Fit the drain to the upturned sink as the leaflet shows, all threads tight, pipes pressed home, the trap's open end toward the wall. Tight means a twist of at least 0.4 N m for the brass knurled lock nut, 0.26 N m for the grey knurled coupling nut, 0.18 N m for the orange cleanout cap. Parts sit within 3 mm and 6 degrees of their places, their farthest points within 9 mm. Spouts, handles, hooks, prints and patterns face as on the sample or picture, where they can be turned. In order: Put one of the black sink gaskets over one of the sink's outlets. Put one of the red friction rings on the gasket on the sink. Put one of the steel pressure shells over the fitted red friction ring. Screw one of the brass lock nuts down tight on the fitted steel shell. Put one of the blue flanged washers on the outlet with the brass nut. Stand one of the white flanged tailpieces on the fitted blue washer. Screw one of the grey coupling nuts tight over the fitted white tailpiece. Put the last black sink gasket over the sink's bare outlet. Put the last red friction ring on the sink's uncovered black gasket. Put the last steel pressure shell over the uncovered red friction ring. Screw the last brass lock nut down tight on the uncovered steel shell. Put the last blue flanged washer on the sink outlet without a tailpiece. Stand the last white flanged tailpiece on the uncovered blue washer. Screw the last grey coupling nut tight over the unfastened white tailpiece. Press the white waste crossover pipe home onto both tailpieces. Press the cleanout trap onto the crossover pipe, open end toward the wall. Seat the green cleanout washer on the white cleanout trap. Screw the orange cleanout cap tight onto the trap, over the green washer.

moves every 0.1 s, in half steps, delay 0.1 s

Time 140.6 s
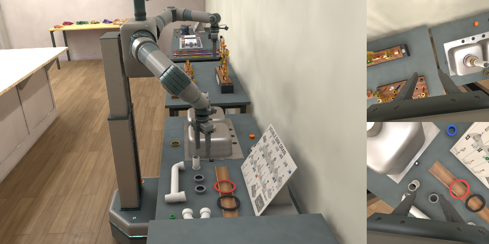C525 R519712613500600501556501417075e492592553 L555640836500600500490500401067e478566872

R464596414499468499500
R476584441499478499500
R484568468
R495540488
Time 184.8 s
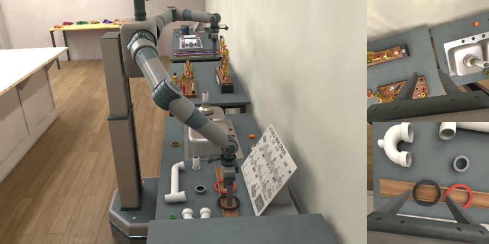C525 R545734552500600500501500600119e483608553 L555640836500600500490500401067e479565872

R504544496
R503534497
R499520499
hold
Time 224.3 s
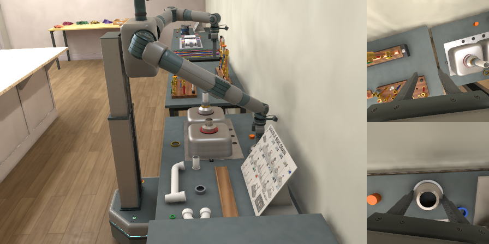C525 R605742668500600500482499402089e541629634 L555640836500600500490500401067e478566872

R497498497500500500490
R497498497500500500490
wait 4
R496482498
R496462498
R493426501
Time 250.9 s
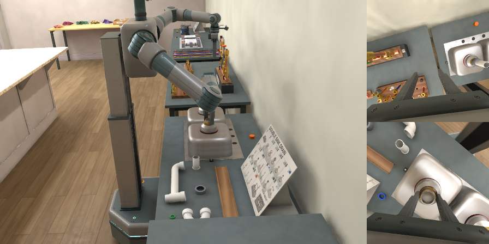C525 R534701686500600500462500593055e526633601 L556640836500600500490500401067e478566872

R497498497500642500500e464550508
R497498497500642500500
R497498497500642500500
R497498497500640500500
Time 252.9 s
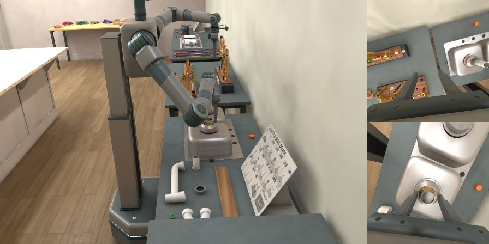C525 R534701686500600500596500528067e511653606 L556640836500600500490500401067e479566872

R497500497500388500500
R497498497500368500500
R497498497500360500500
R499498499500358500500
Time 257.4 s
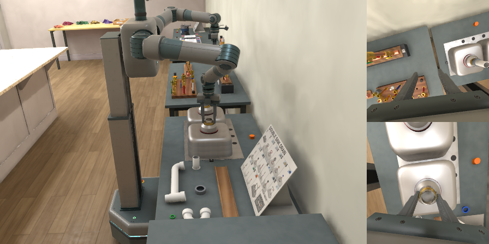C525 R533701685500600500594500465056e550587616 L556640836500600500490500401067e478566872

R499500499500644500500
R499500499500644500500
R500500497500644500500
R500500497500644500500
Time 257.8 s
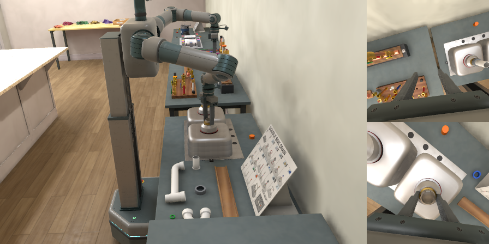C525 R533701686500600500539500408056e547596610 L555640836500600500490500401067e478566872

R500500497500644500500e476552476
R500500497500644500500
R500500497500644500500
R500498497500644500500
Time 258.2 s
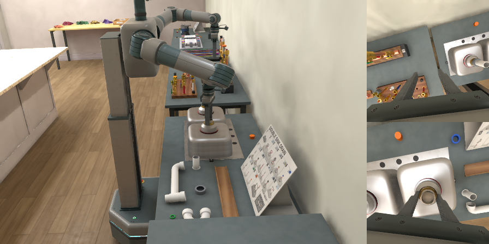C525 R533701686500600500459500409056e542606606 L555640836500600500490500401067e478566872

R499498496500644500500
R499498496500644500500
R499498496500644500500e471550489
R499498496500644500500
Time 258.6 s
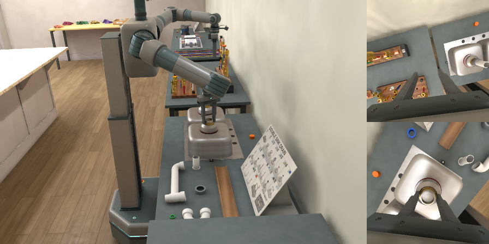C525 R533701686500600500405500468056e537615603 L556640836500600500490500401067e478566872

R499498496500644500500
R499498496500644500500
R497498494500644500500e469552496
R497498494500644500500
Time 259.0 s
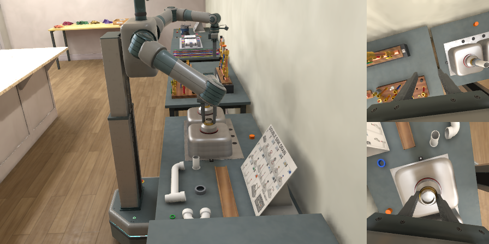C525 R534701686500600500412500547056e532624601 L556640836500600500490500401067e478565872

R496498496500644500500
R496498496500644500500
R496498496500644500500e463552504
R496498496500644500500
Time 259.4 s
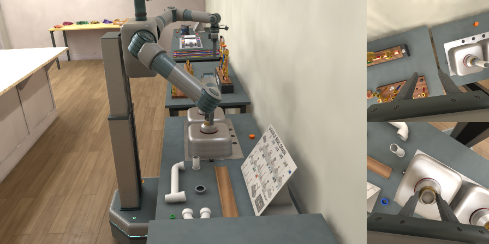C525 R534701686500600500475500597056e526633601 L556640836500600500490500401067e478566872

R497498497500644500500
R497498497500644500500
R497498497500646500500
R497498497500648500500e455558517
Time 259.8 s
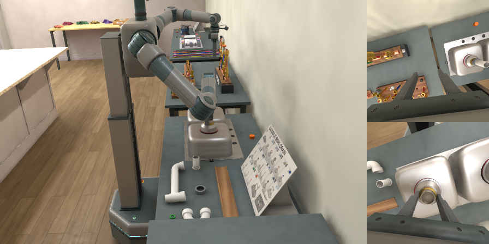C525 R534701685500600500552500585057e519642602 L555640836500600500490500401067e478566872

R497500497500638500500
R497500497500618500500
R497500497500590500500
hold
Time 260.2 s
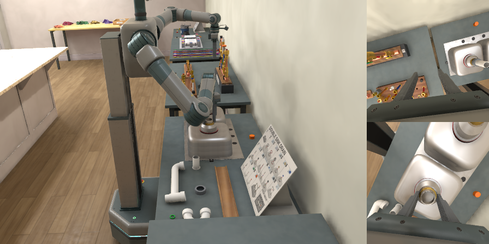C525 R534701685500600500595500532057e513651605 L555640836500600500490500401067e478566872

hold
R499500499500514500500
hold
hold
R499500499500510500511
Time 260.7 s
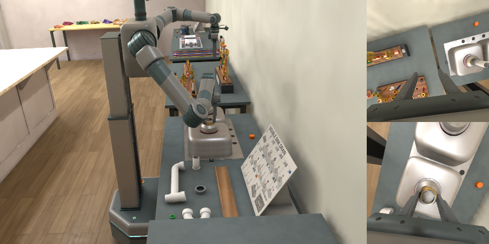C525 R534701685500600500598500520056e511653606 L556640836500600500490500401067e478566872

hold
hold
R497498500
hold
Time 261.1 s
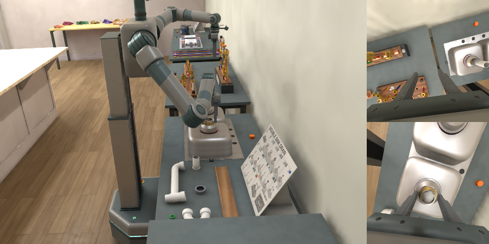C525 R534702685500600500599500516067e510653606 L556640836500600500490500401067e479566872

hold
R499482499
R499466499
R502442496
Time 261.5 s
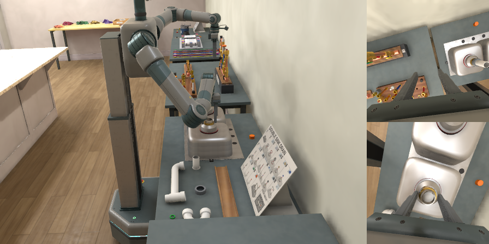C525 R534701685500600500599500516067e510654606 L555640836500600500490500401067e479566872

R509430489500502500497e541462497
R534430472497504500500e556434478
R560442450494506500500e558416463
R585466433492508500500e544422457
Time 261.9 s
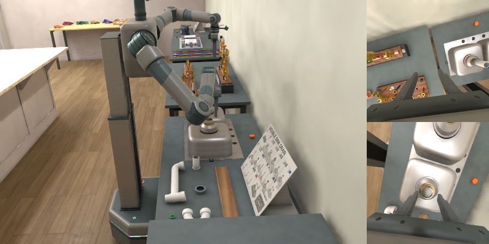C525 R535691684500600500599500515064e516648605 L555640836500600500490500401067e478566872

R598490421492510500500
R604510418492510500500
R604524418492508500500
R603536417492508500500
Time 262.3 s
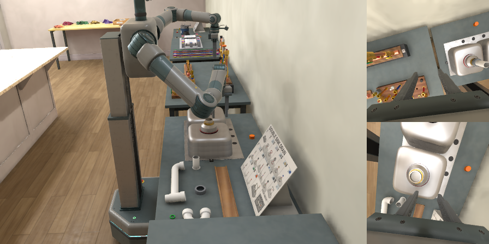C525 R551688673500600495600501510064e521637598 L556640836500600500490500401067e478566872

R600548419493508498500
R595558420493508498500
R592568423493506495500
R587578426493506495500
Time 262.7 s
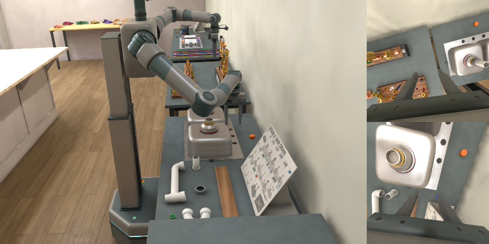C525 R568695660499600491600502505064e521634595 L556640836500600500490500401067e478566872

R579586430493506495500
R569598436493506498500
R559606443494506497500
R544614454494504497500
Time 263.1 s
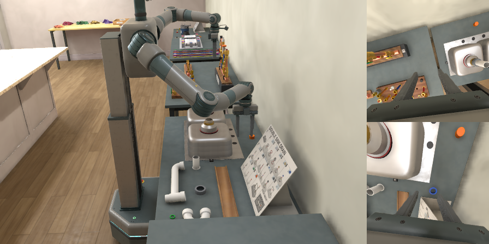C525 R582709648499599487600501501064e522635597 L555640836500600500490500401067e478566872

R530616464
R517598477
R506574486
R502540493
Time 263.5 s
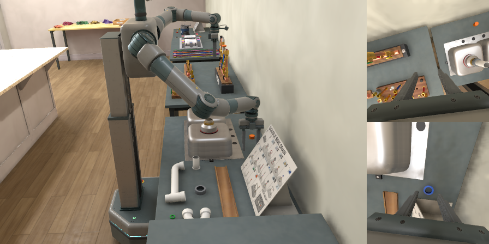C525 R588727641499599485600501499064e522640603 L556640836500600500490500401067e478566872

R497520497
hold
hold
hold
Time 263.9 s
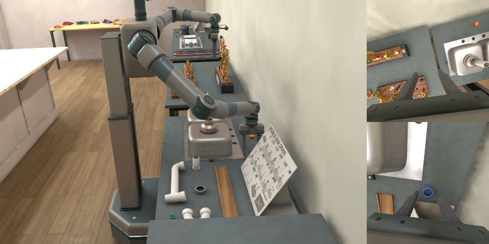C525 R589733641500599484600500499064e521642604 L555640836500600500490500401067e478566872

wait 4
R497506497
R497516497
R497532494
R499542493
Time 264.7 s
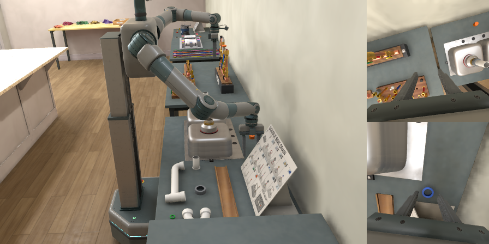C525 R588734641500599484600500499064e521643605 L555640836500600500490500401067e478566872

R498540491
R497530494
R499518496
hold
